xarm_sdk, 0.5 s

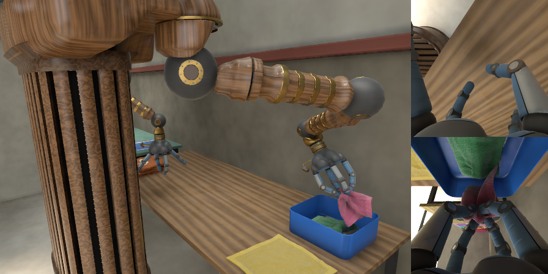R 696 -354 199, -5 -61 -79, 66 -62 44, 17, tips 0 -19 178, 16 -7 175, 6 17 177, -13 4 175. L 418 525 139, 0 0 -100, 14 99 0, 44, tips 0 32 179, 146 0 157, 0 -32 179, -144 0 159. Base. Camera -314 -770 649, 62 76 -22, 77 -64 -4
right.set_servo_cartesian([696.5, -354.2, 198.9, 151.1, 25.5, 33.5])
right.set_gripper_position(73)
right.move_thumb(0.0, -19.4, 178.2)
right.move_index(15.8, -6.5, 175.4)
right.move_middle(5.9, 17.1, 176.9)
right.move_ring(-13.4, 4.2, 175.3)
left.set_servo_cartesian([418.0, 525.0, 139.3, -179.9, -0.2, 171.9])
left.set_gripper_position(190)
left.move_thumb(0.0, 31.7, 178.7)
left.move_index(145.7, 0.2, 157.2)
left.move_middle(-0.1, -31.6, 178.7)
left.move_ring(-144.2, -0.1, 159.3)
base.move(0.0, 0.0, 0.0)

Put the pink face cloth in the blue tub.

right.set_servo_cartesian([697.0, -355.7, 184.6, 151.0, 25.5, 33.3])
right.set_gripper_position(9)
right.move_thumb(0.0, -0.7, 167.3)
right.move_index(-7.1, -0.4, 161.5)
right.move_middle(0.1, -8.4, 161.1)
right.move_ring(6.7, 0.0, 161.7)
left.set_servo_cartesian([417.9, 525.1, 139.2, -179.9, -0.2, 171.9])
left.set_gripper_position(191)
left.move_thumb(0.0, 31.8, 178.7)
left.move_index(145.5, 0.2, 157.5)
left.move_middle(-0.1, -31.7, 178.7)
left.move_ring(-146.5, -0.1, 157.1)
